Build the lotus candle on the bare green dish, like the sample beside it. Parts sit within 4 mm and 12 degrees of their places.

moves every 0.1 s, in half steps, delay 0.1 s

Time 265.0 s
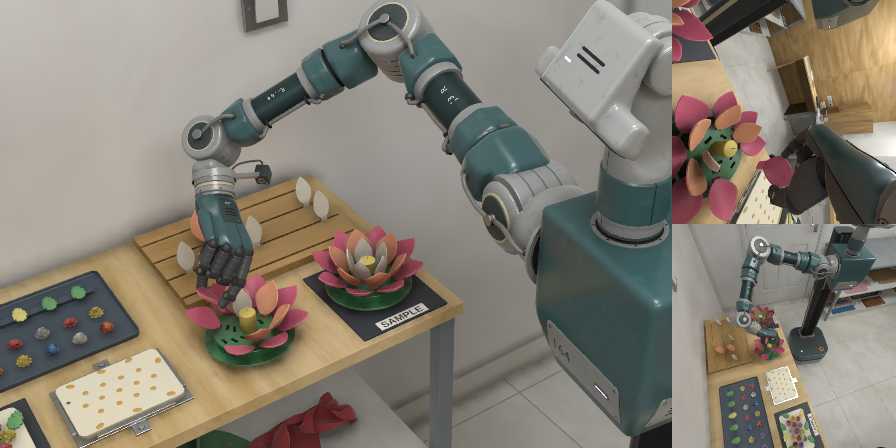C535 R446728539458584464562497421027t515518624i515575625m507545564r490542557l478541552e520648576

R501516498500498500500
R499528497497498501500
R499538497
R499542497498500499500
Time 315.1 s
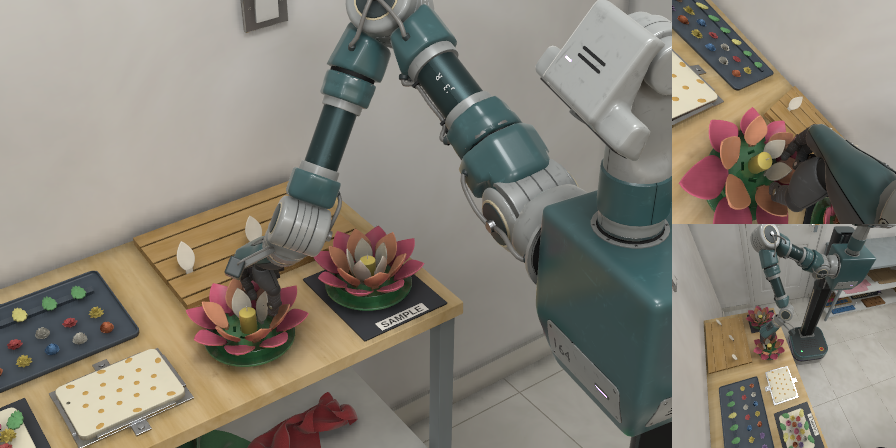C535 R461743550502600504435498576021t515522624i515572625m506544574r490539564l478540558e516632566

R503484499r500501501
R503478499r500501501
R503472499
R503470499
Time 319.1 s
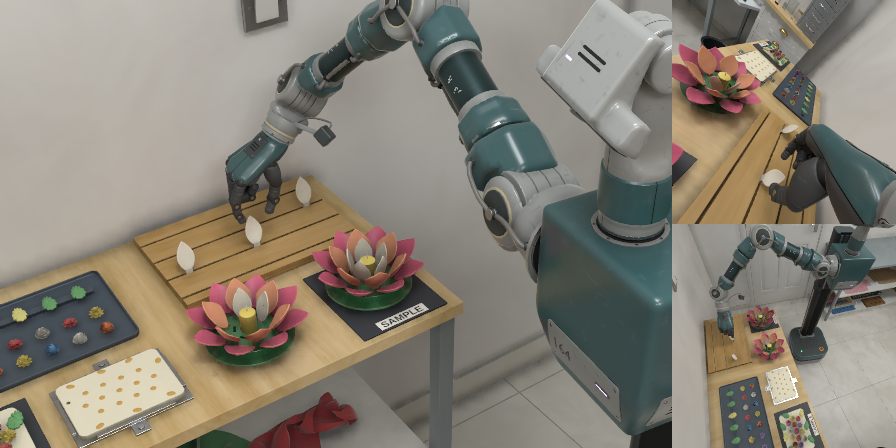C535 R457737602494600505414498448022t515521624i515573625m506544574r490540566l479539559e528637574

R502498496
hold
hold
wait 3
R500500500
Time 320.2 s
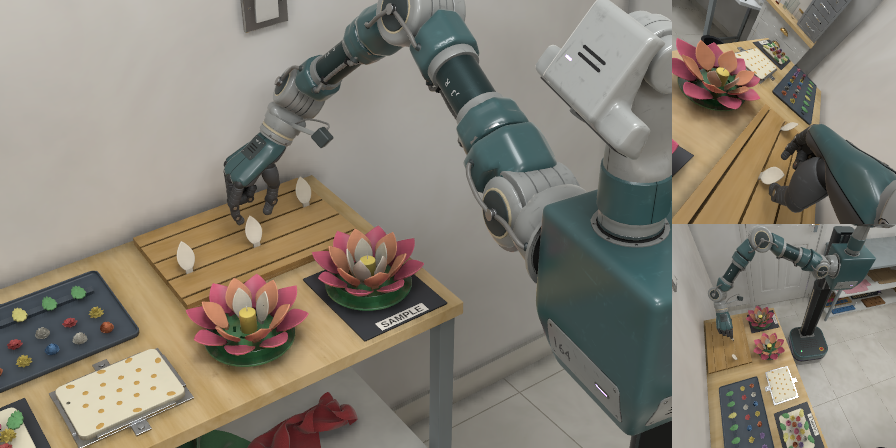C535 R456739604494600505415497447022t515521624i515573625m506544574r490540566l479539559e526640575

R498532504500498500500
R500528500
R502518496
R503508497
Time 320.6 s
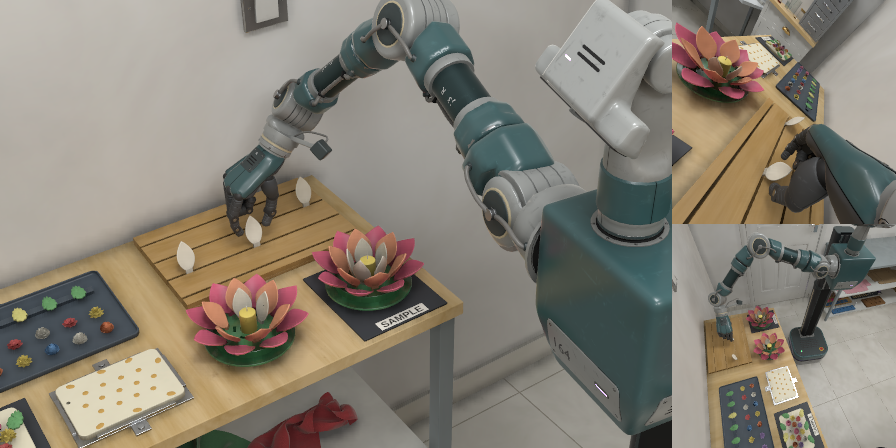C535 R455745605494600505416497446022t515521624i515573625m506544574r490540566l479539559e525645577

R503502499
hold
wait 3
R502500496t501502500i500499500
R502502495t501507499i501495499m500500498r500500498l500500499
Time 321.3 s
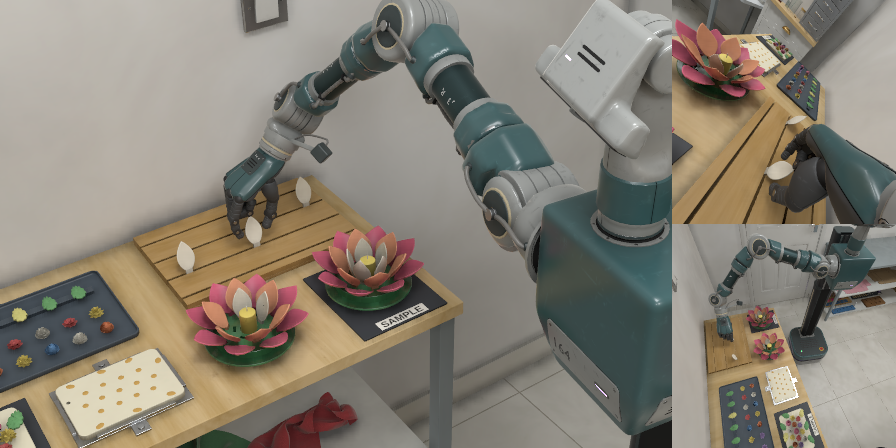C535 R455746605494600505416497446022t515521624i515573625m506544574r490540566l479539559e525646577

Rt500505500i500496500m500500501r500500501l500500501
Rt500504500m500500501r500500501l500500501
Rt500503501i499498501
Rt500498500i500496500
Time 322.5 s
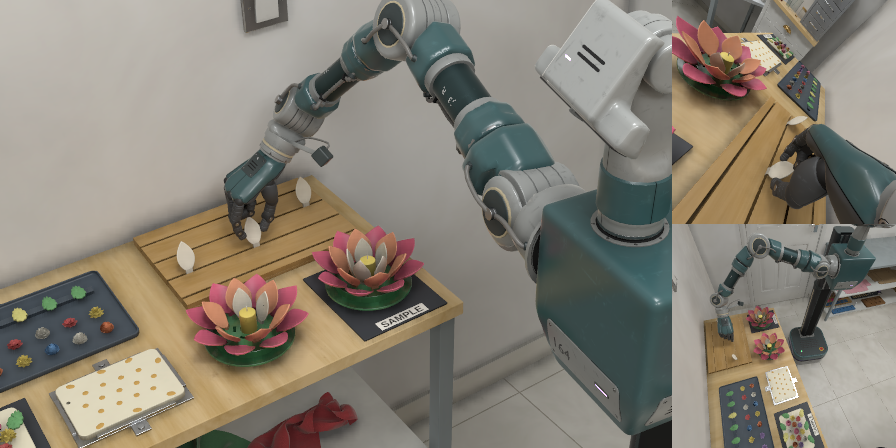C535 R455746604492599508416497446014t515527624i515568625m506544569r490540562l479539556e526644577

R503492497504500502500
Rm500500497r500501498l500501498
R501498498
hold
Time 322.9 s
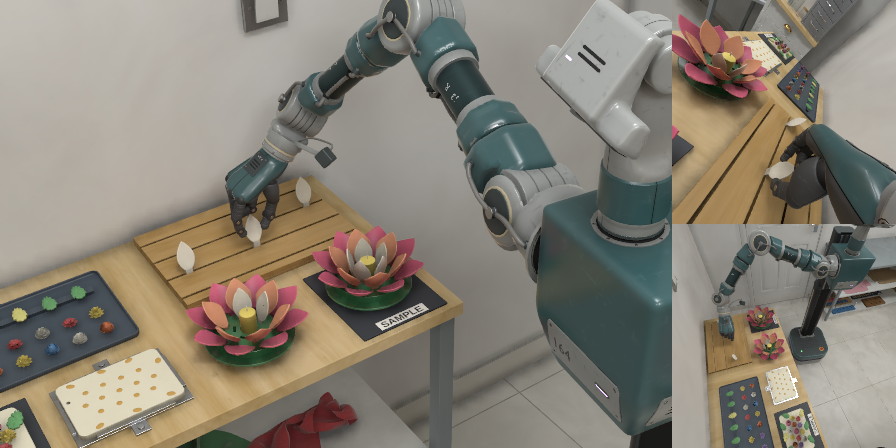C535 R455745604491599510416498446014t515527624i515568626m506544566r490540559l478540554e527643577

Rm500501499r500501499l500501499
R503498499
hold
Rr500501499
hold
R502498496502500501500
R502496496
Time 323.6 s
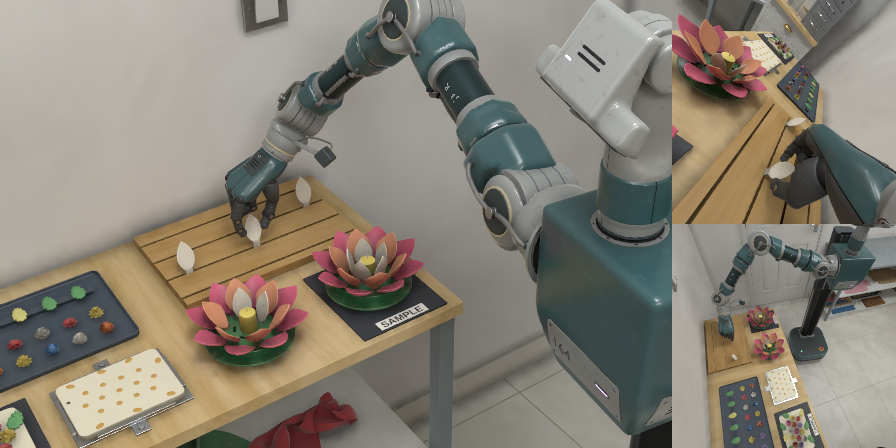C535 R455745604491599510416498446014t515527624i515568626m506545564r490542557l478541552e527642577

R503492499
R503488499502500501500
R503482497
R502476496
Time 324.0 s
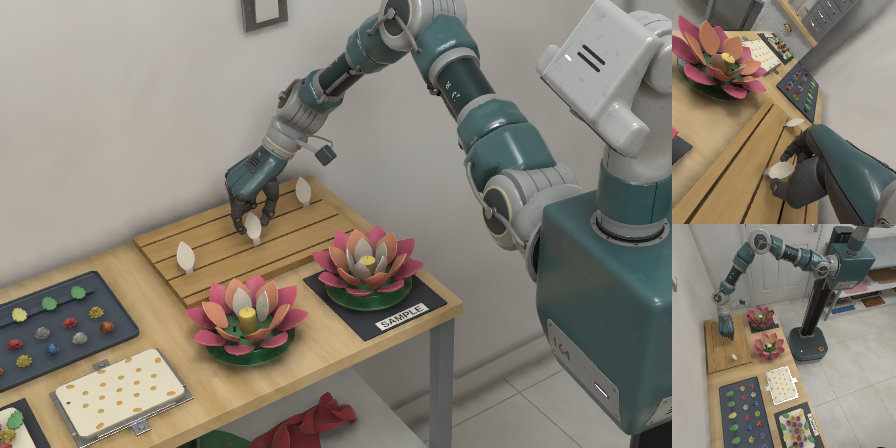C535 R455742604490599511416498446014t515527624i515568626m506545564r490542557l478541552e528640576

R501472498
R503468499
R503464499
R501460498
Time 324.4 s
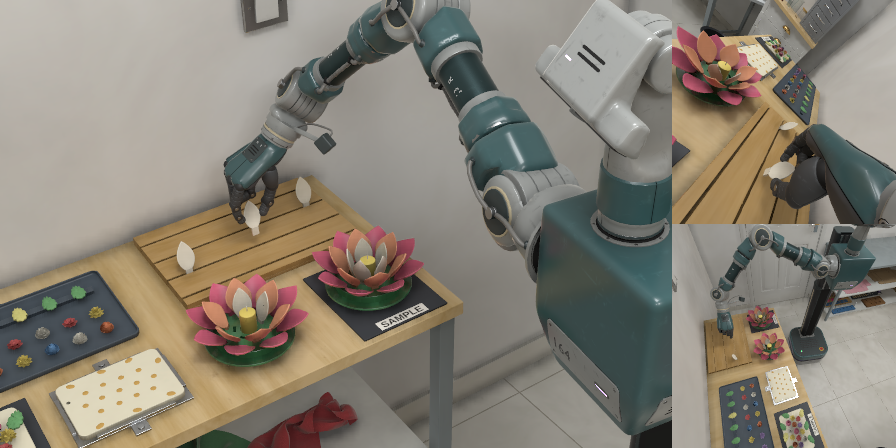C535 R456737604490599511416498446014t515527624i515568626m506545564r490542557l478541552e528637575

R502460496
R502462496500498500500
R504470491500490500500
R504476486499478502500
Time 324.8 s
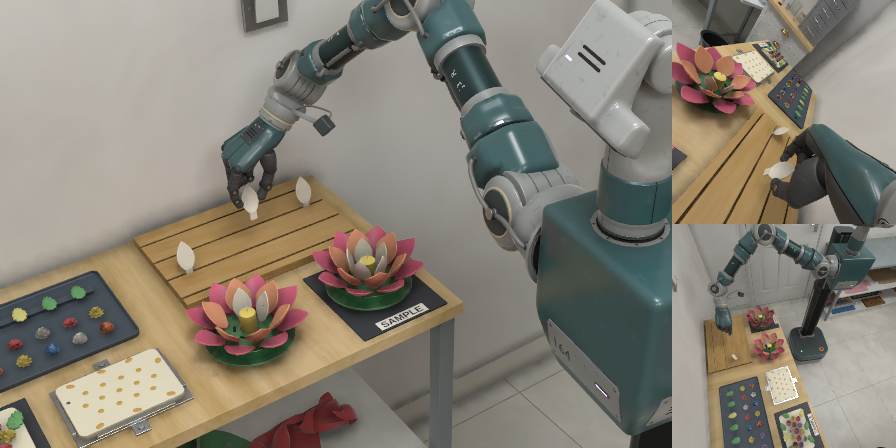C535 R456728603490599511418498443014t515527624i515568626m506545564r490542557l478541552e530631572

R505486474497458501500
R507494464498440499500
R507498455498424499500
R507498449498414499500
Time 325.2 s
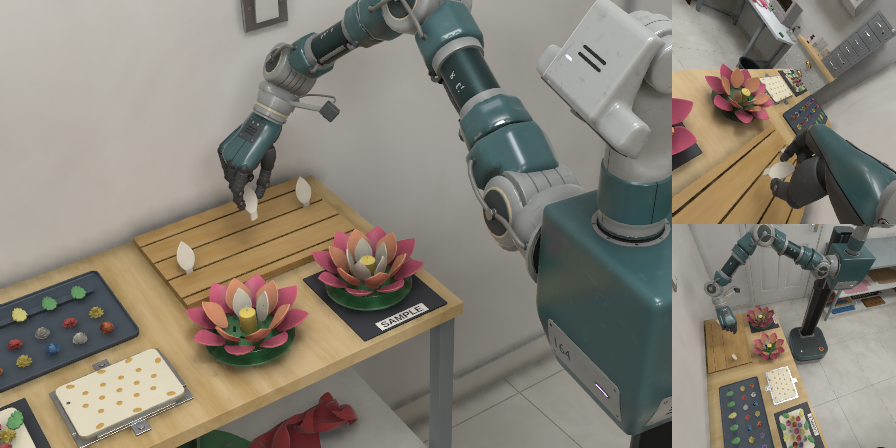C535 R456726596487599505448497414014t515527624i515568626m506545564r490542557l478541552e527636574

R509498445496410498500
R509498445497410497500e456548500
R508498447499410497500e451544496
R506498446499408497500
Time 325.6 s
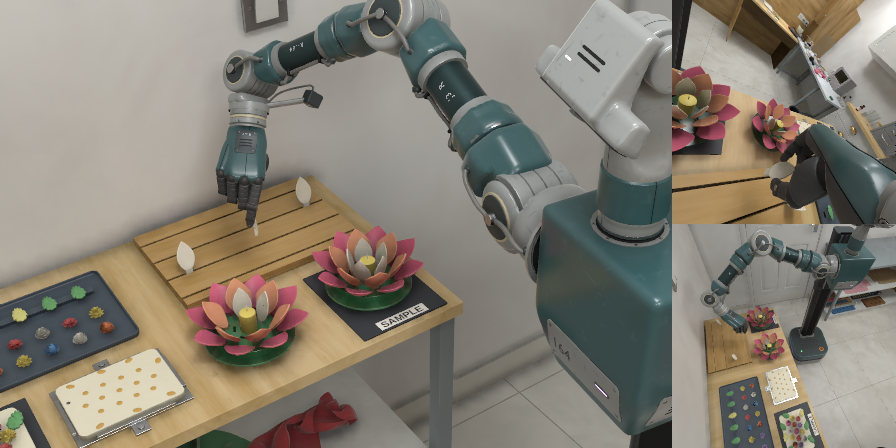C535 R457726586488599496505497400014t515527624i515568626m506545564r490542557l478541552e521642574

R507498444499408497500
R509498445499410497500
R509498445499410497500e456504472
R508498442501410498500
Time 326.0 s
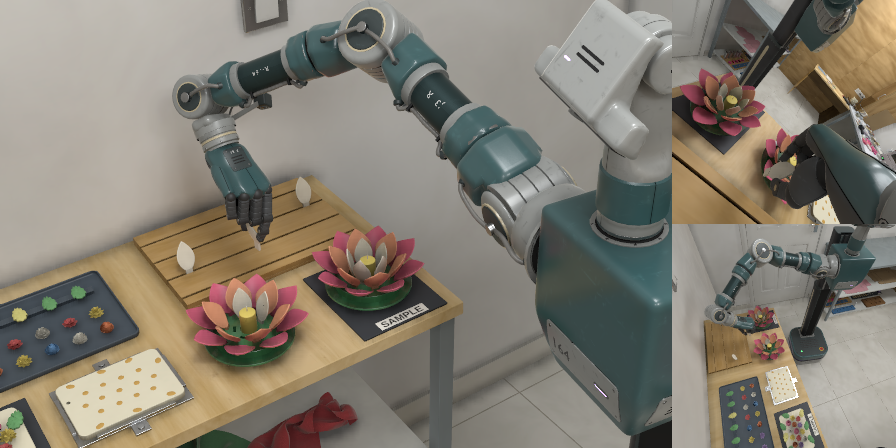C535 R459726574495599490567496426014t515527624i515568626m506545564r490542557l478541552e513647572

R508498442501410498500
R508498442501410498500
R509498445501410498500
R509498445503410499500
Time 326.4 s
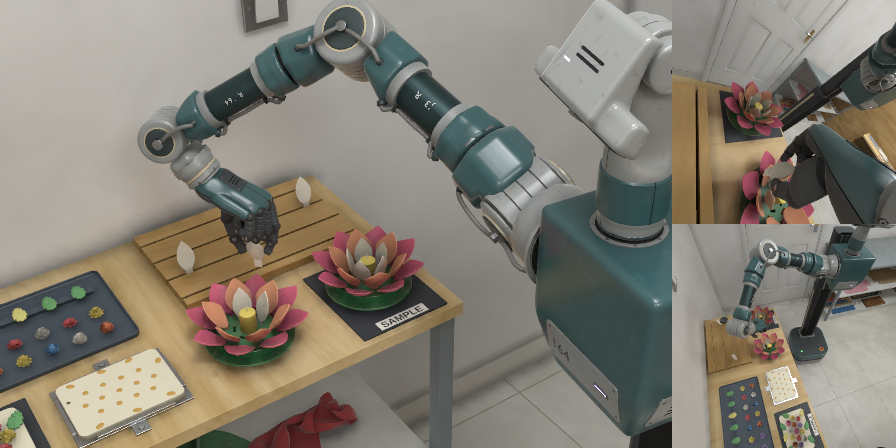C535 R460727560505600492600495494014t515527624i515568626m506545564r490542557l478541552e503640561

R509498445503410499500
R509498445503412499500
R508498447502414501500e489462460
R508498451502420501500
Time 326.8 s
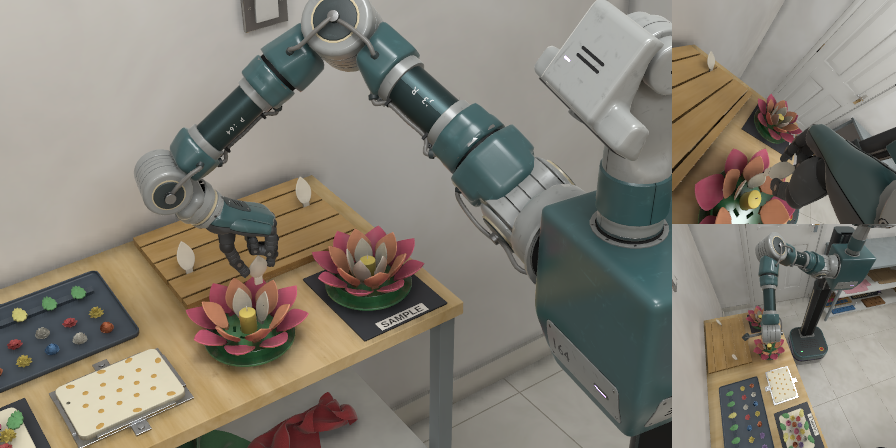C535 R461727548508600499581494558014t515527624i515568626m506545564r490542557l478541552e500632553

R509498460500434500500
R507502470500450500500
R504506482500470500500
R502504490500486500500
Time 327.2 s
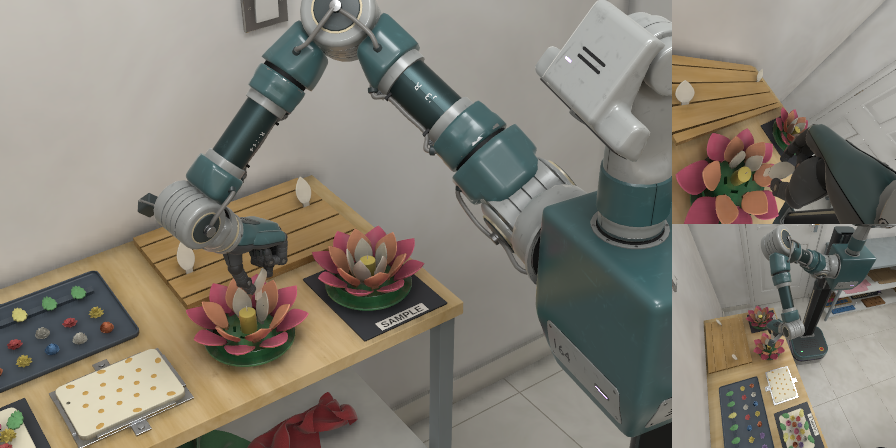C535 R462727541508600503553493585014t515527624i515568626m506545564r490542557l478541552e500628549

R502502495t499506499
hold
R504498500
hold
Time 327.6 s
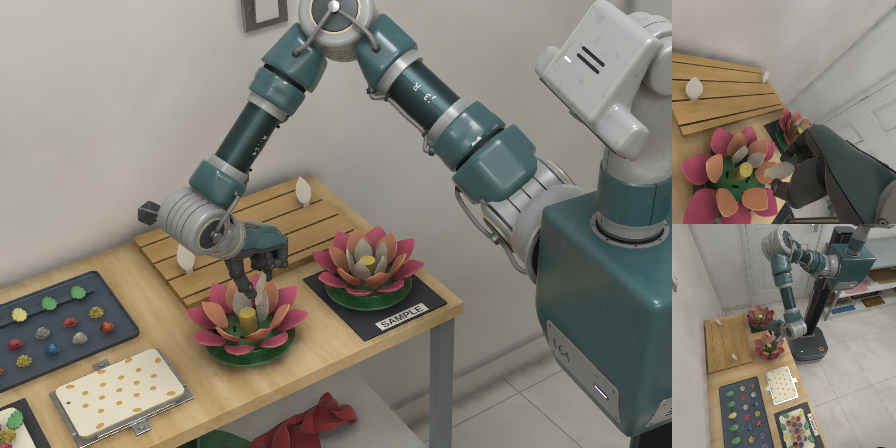C535 R462728541508600503551493586014t514527624i515568626m506545564r490542557l478541552e500628548

hold
hold
R503502499502502501500
R501506498
R499516497502504501500
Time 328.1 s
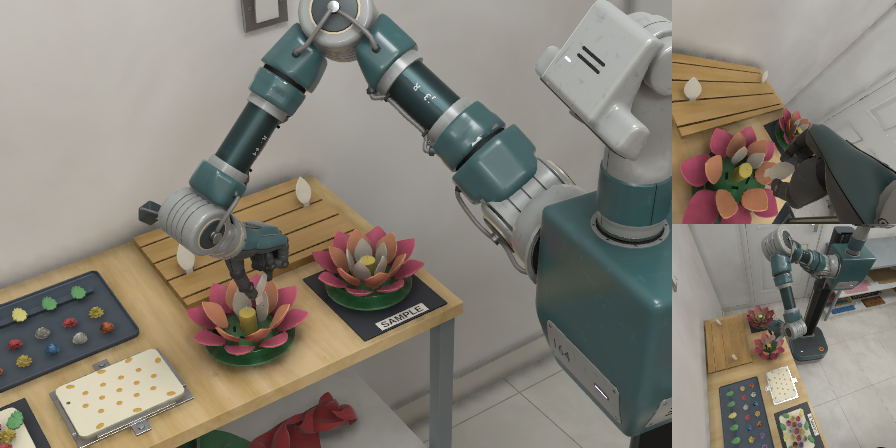C535 R462728541508600503552493585014t514527624i515568626m506545564r490542557l478541552e499628548

R498526499503506503500
R498538499503504503500
R501544498502502501500
R503540499502502501500t501507498i501493498
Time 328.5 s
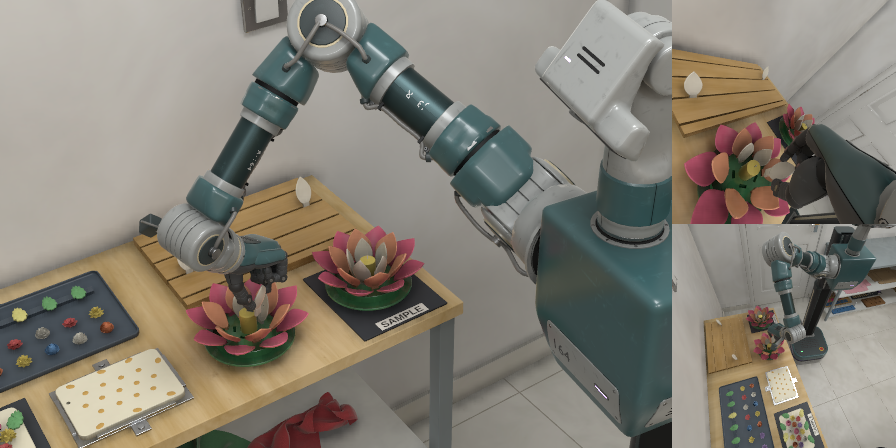C535 R461736541507600505554492584014t514527624i515568626m506545564r490542557l478541552e494632546

R503532499
R503518499
R503508499
R503502499
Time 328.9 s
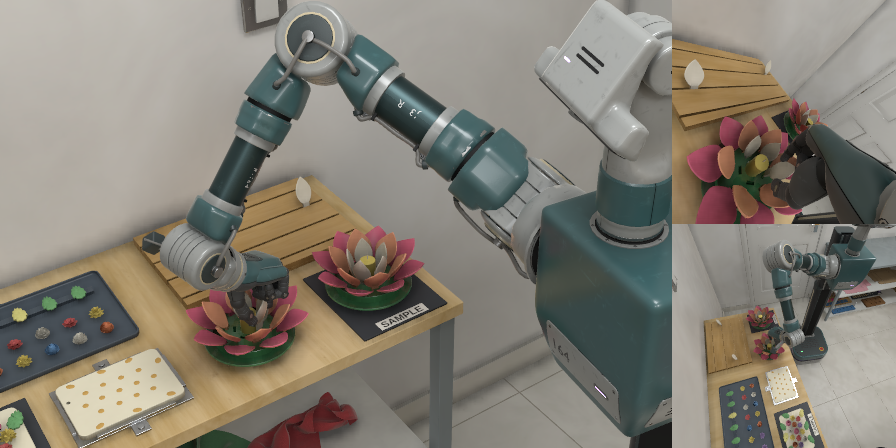C535 R461741541507600505555492583014t514527624i515568625m506545564r490542557l478541552e492635545

hold
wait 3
R503500499497500501500t502507499i501494499
R504502500
R504508500497500501500
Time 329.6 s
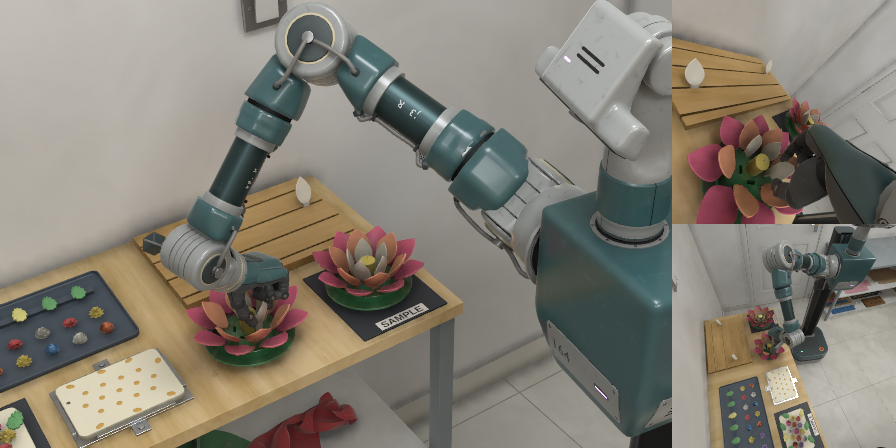C535 R461742541506600504555493583014t515527624i515568625m506545564r490542557l478541552e492635546

R503512499
hold
hold
hold
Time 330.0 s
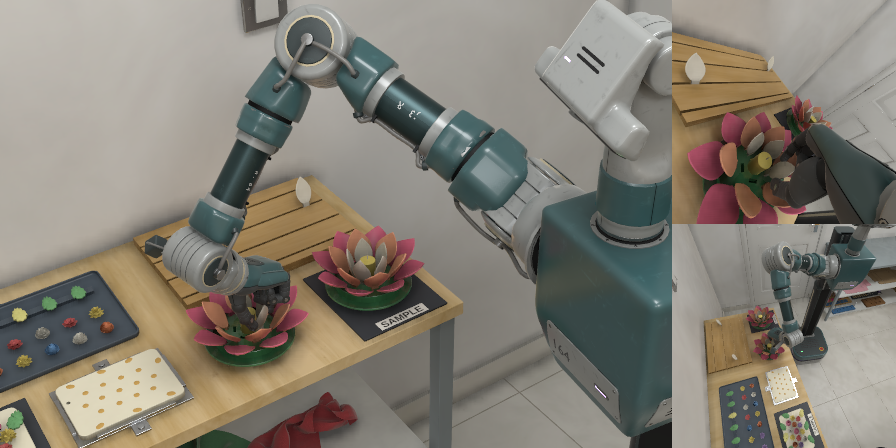C535 R461744541506600503555494583014t515527624i515568625m506545564r490542557l478541552e492636546

hold
hold
R503500499
R503502499
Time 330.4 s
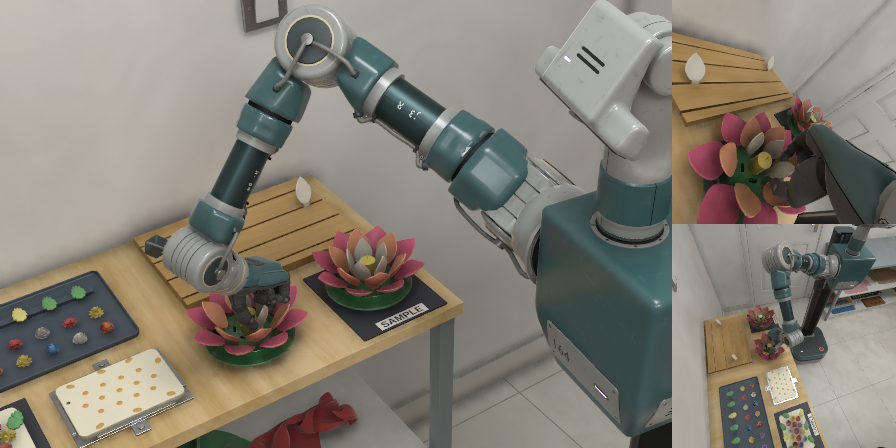C535 R461744541506600503555494583014t515527624i515568625m506545564r490542557l478541552e492636546

R503504499
hold
R503500499t500503499i500497499
Rt499500500i500499500
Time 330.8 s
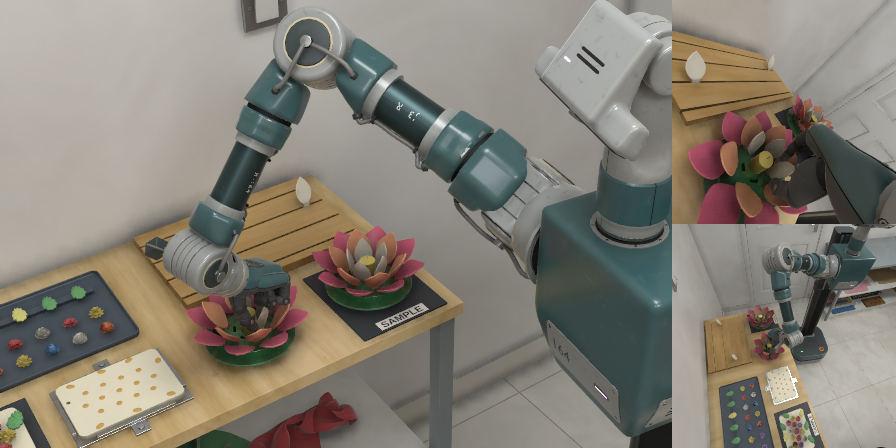C535 R461744541506600503555494583014t515527624i515568625m506545564r490542557l478541552e491637546

Rt500499500i500501500
Rt500498500i500502500
Ri500502500
Rt500498500i500502500
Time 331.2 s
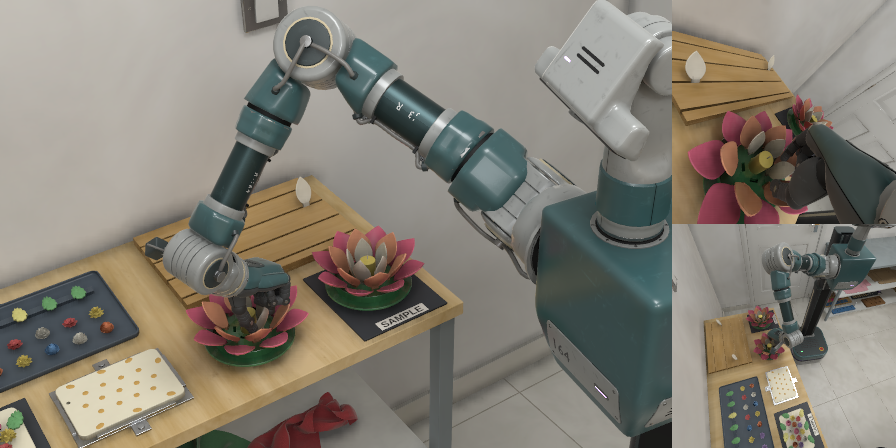C535 R461744541506600503555494583017t515525624i515570625m506545564r490542557l478541552e491637546

Rt500498500i500501500m500499502r500500502l500500502
Rm500499505l501498503
Rm500500506r500498506l500499502
Rm500500506r500499505l501498503
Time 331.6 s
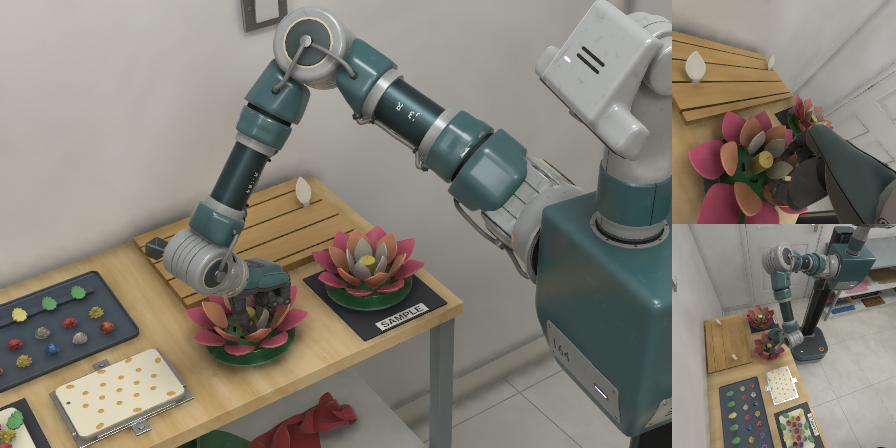C535 R461744541506600503555494583019t515523624i515571625m506544568r490542559l478540555e491637546

Rm500500505l501498503
Rr500500502
Rr500500502l500500502
hold
R503496499
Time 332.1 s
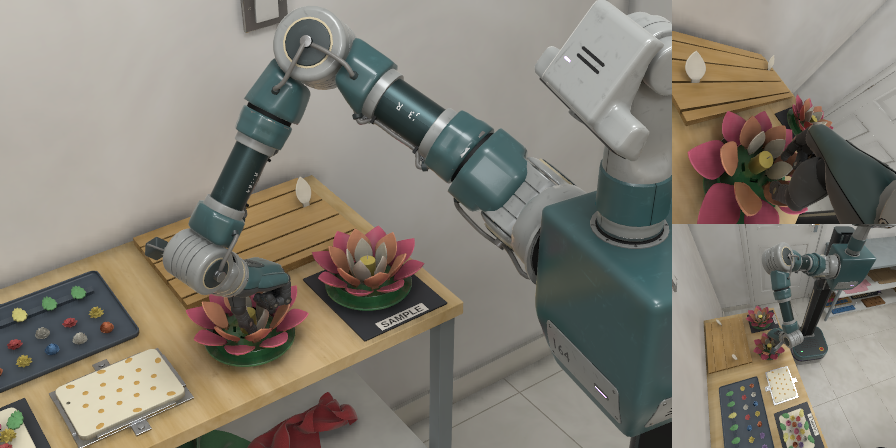C535 R461744541506600503555494583019t515523624i515571625m506543574r490541565l479539559e491637546

R503490499l500501501
R503482499
R503474499l500500501
R503466499
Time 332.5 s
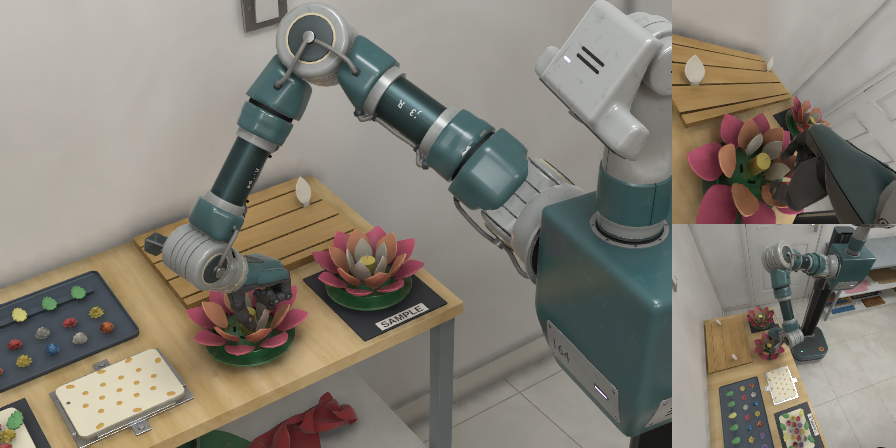C535 R461741541506600503555494583019t515523624i515571625m506543574r490541565l479539560e493635547

R503466499500502500500
R503470499500504500500
R503478499500516500500t500497500i500501500
R503488499500534500500
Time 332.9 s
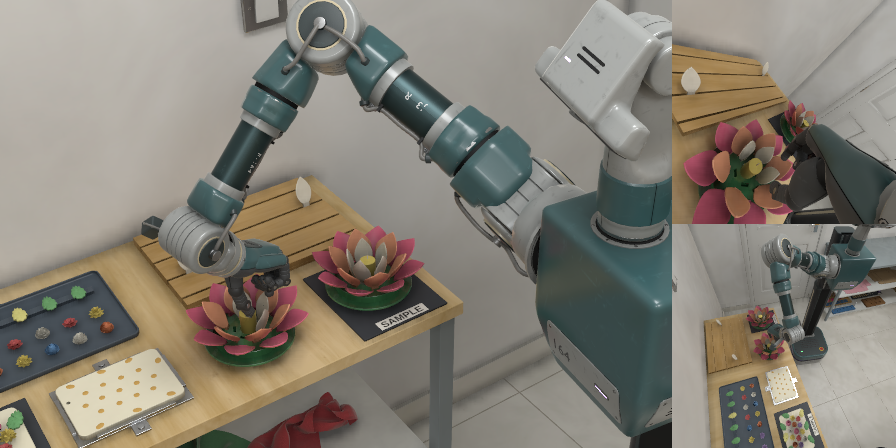C535 R461735541506600503557494582019t515523624i515572625m506543574r490541565l479539560e495632547

R500494500500552500500i500501500
R500498500500572500500
R498500505499584502500
R493500512499590502500
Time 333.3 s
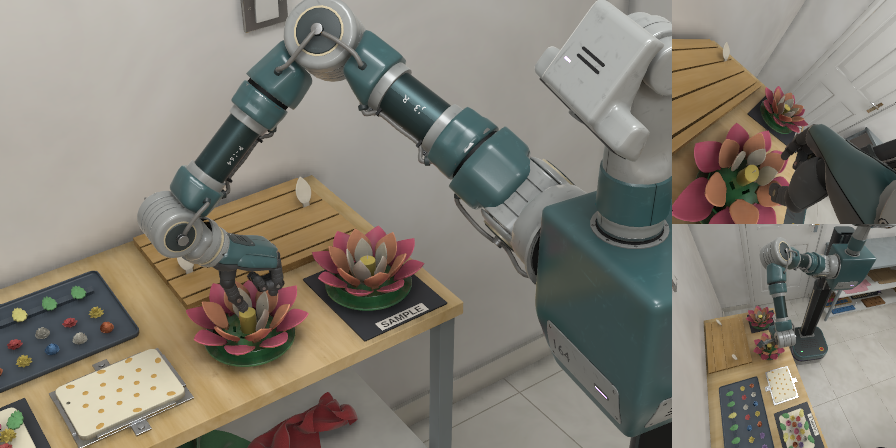C535 R461734542506600499591495541022t514521624i515573625m506544574r490541565l479539560e495636550

R488498523499594502500
R480498531499594502500
R477498533499594502500
R475500537499594502500
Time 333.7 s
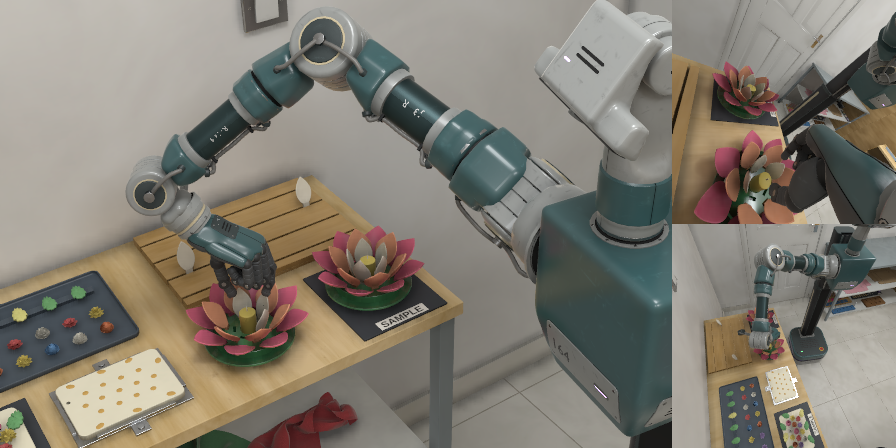C535 R456734548503600495596495471022t514521624i515573625m506544574r490541565l479539560e497644558

R474498539499594502500
R474498539501594503500
R475500537501594503500
R475500537501594503500
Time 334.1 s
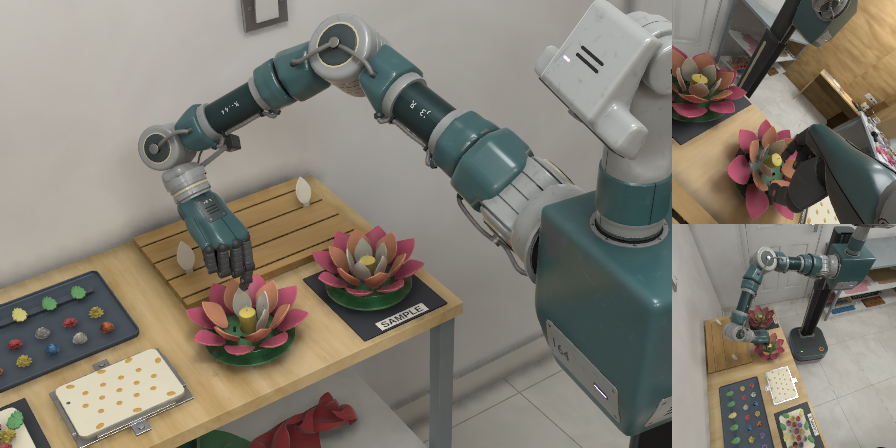C535 R450734556498600493560496420023t514521624i515573625m506544574r490541565l479539560e503649565

R476498535501594503500
R476498535504594502500
R476498535504594502500
R475498537504594502500
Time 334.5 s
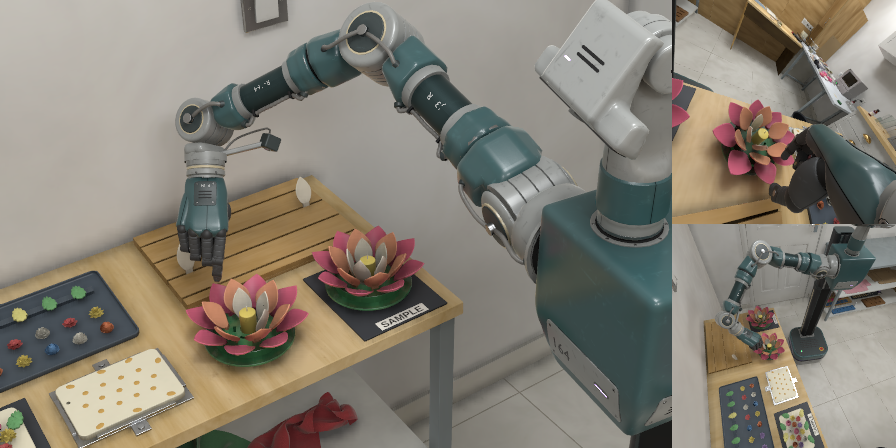C535 R443734565493600498484497401023t514521624i515573625m506544574r490541565l479539560e515647573

R474500539502592501500
R474500539502590501500
R472500538504578500500
R472498538504562500500
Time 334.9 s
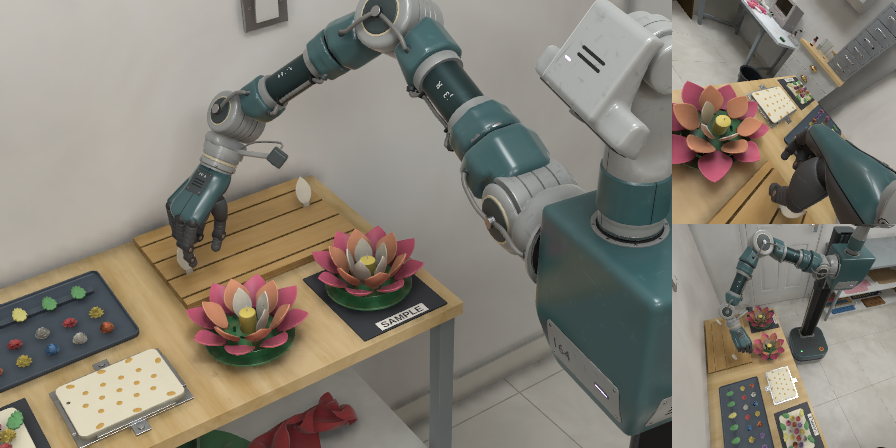C535 R437734575493600503427497431023t514521624i515573625m506544574r490541565l479539560e519639572

R473498536502542501500
R474498534502522501500
R477502532502508501500
R482504525
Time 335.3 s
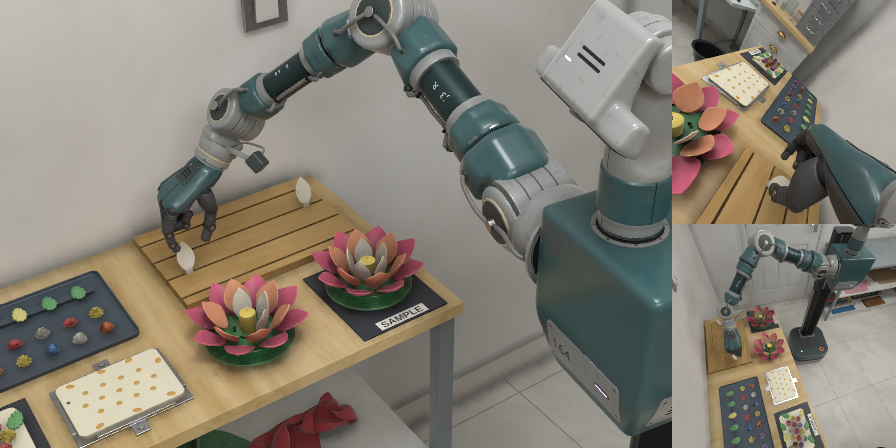C535 R431735583494600505414498448023t514521624i515573625m506544574r490541565l479539560e516640571

R489506515
R497506507
R501504503
hold
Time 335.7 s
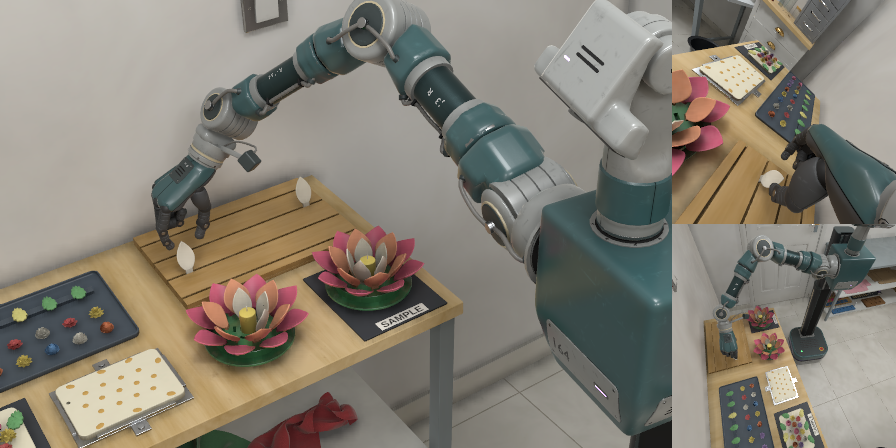C535 R429736585494600505414498448023t514521624i515573625m506544574r490541565l479539560e515643571

R503500497
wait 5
R505496498
hold
R503498497
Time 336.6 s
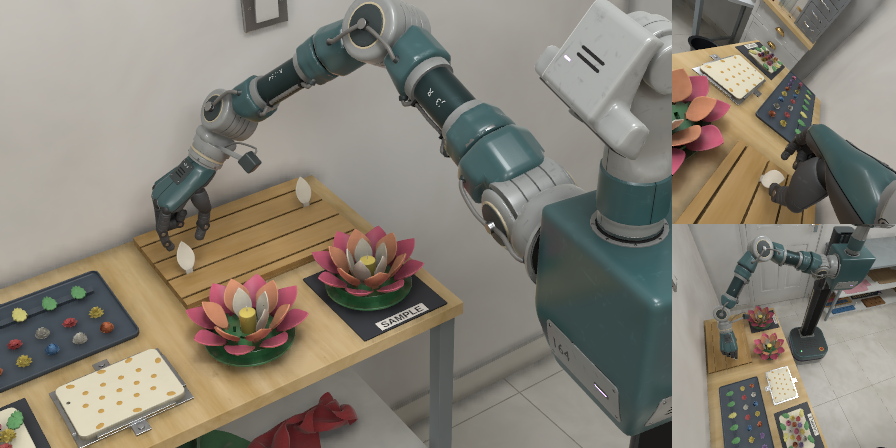C535 R429736585494600505415498448023t514521624i515573625m506544574r490541565l479539560e515643571

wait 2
R503498499
R502498501
R499502506
R498510510499498502500
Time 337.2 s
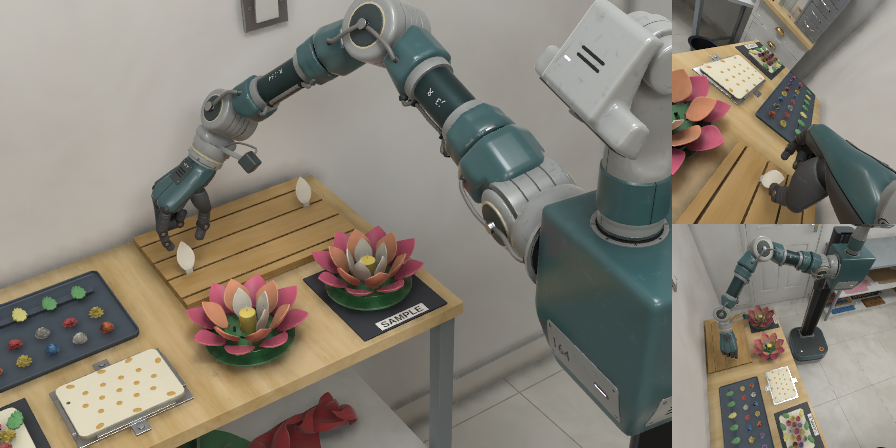C535 R428736585494600505415498448023t514521624i515573625m506544574r490541565l479539560e514644571

R498522510497498501500
R499530506
R501532503e489534504
R503528499
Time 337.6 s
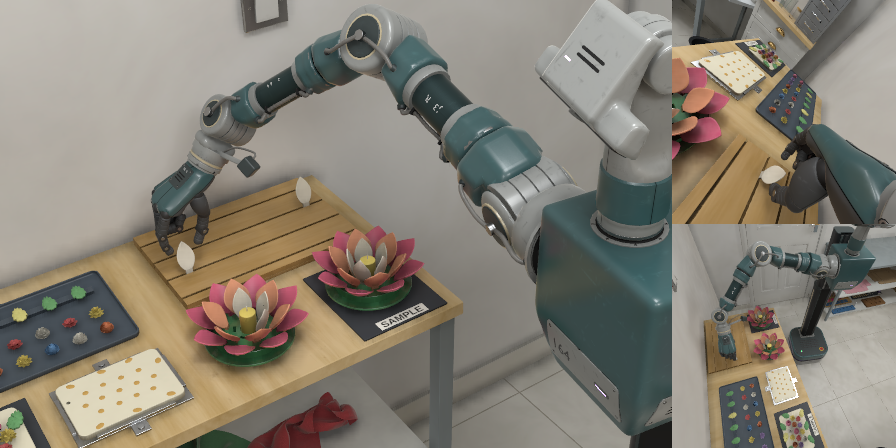C535 R427742588494600504415497447023t514521624i515573625m506544574r490541565l479539560e513651573

R503518497
R503508497
R503502499
hold
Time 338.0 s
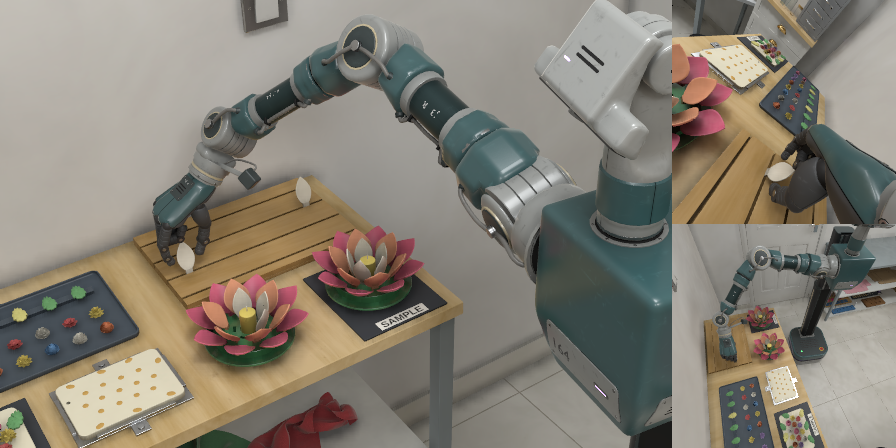C535 R427746588494600504415497447023t514521624i515573625m506544574r490541565l479539560e512653573

hold
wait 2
R505496498t501503500i500497500
Rt501507499i501493499m500500498r500500498l500501498
R505498498t500505500i500495500m500500501r500500501l501500500
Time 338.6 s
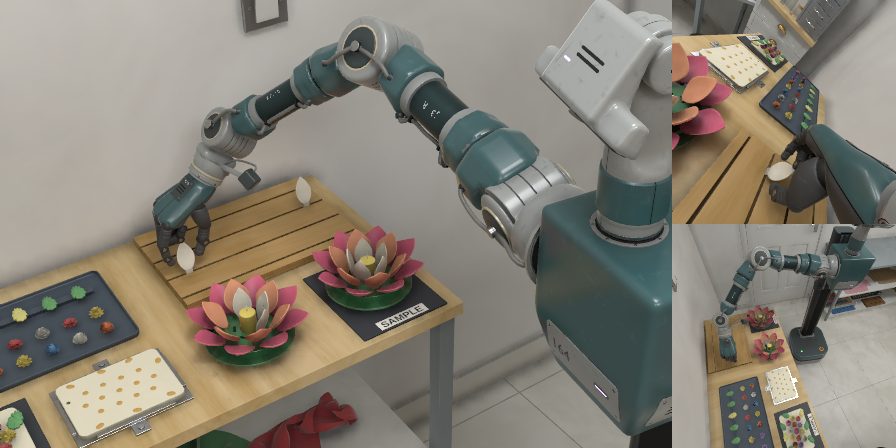C535 R427746588494600504415497447020t515522624i515571625m506544574r490541565l479539560e512653573

R505498498t500504500i500496500
Rt500500501i500499500m500500501l500500501
Rt501504499i501495499m500500498r500500498l500500498
R505498498501500503500t501505499i501494499m500500497
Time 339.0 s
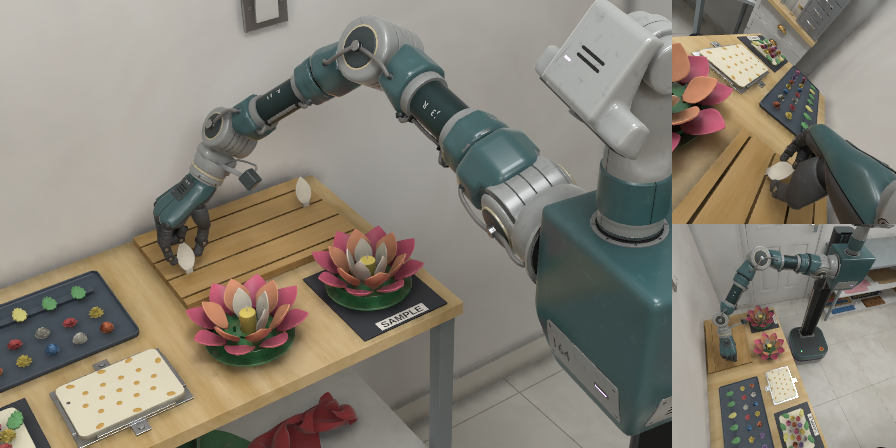C535 R428746588494600504415497447016t515525625i516568625m507543574r490541566l479539559e513653573

R506496496507500505500t501508498i501493498m500500497r500500497l501500497
R507494494509500504500m500500497r500500497l501500497
R507490494507500503500m500500497
R506490496i500494499m500500497r499500497l500500498
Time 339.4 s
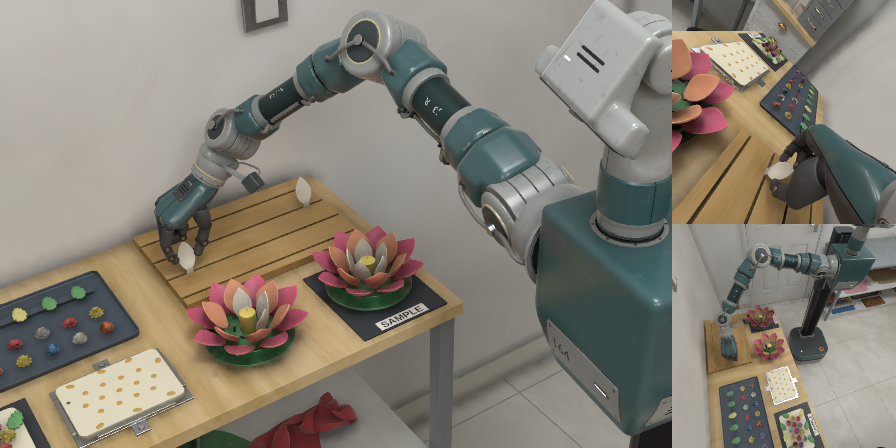C535 R428745587491599509415497447014t515526624i516567625m507544570r491540562l479539556e514650573

Rm500500497r499500497l500500498
hold
Rt500506499i501493499m500500497r500501498l500501498
hold
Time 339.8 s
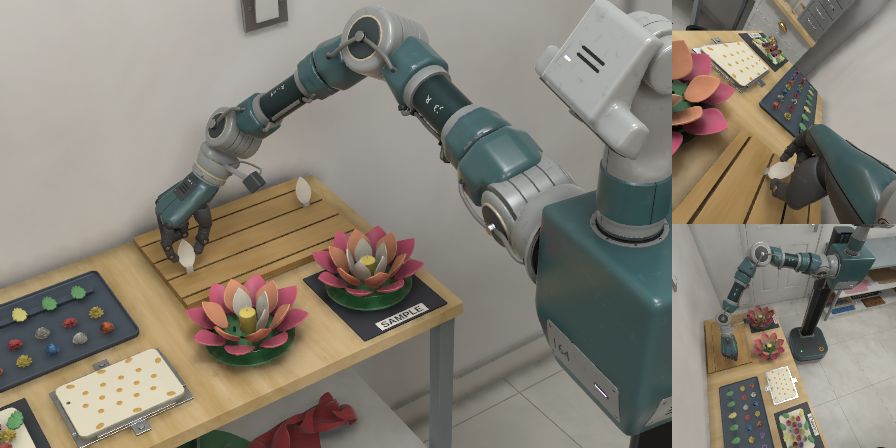C535 R428744587491599509415497447014t515526624i515567625m507544566r490540559l479540553e514649573

hold
Rm500501499r500501499l500501499
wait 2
R503496499
R503494497
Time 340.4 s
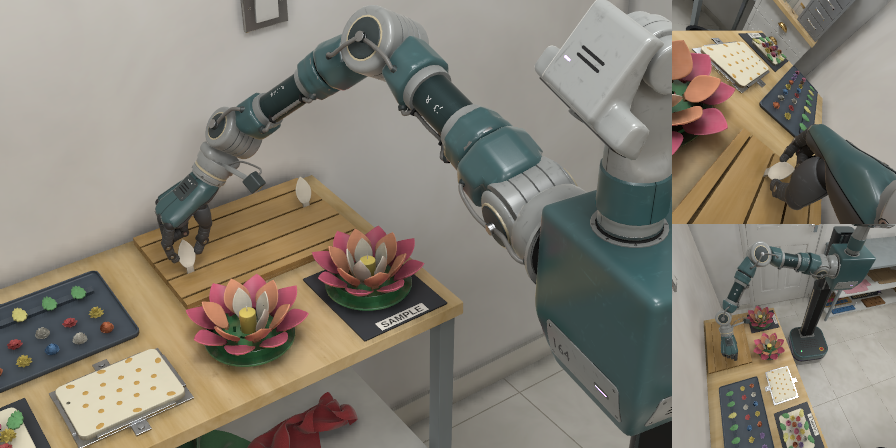C535 R428744587491599509415497447015t515526624i516567625m507545564r490542558l478541552e514649573

R503492497
R503488497
R503482499
R504476500
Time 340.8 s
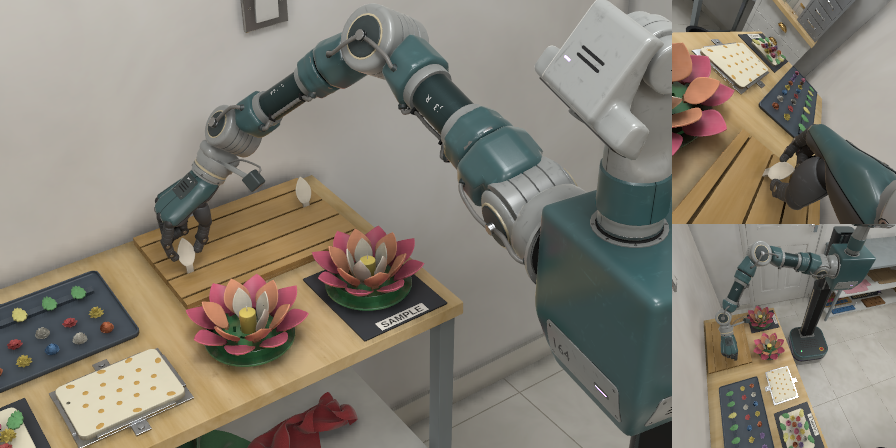C535 R428743587491599509415497447015t515526624i516567625m507545564r490542558l478541552e514648572

R504470500
R503464497
R503462497
R503458499
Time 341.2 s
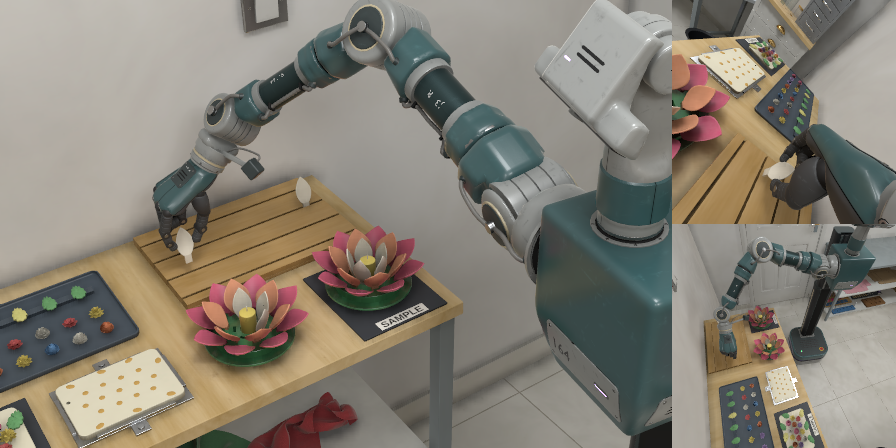C535 R428736587491599509415497447015t515526624i516567625m507545564r490542558l478541552e515643571

R504458500
R505460498500498500500
R508468492500490500500
R509476484500482500500
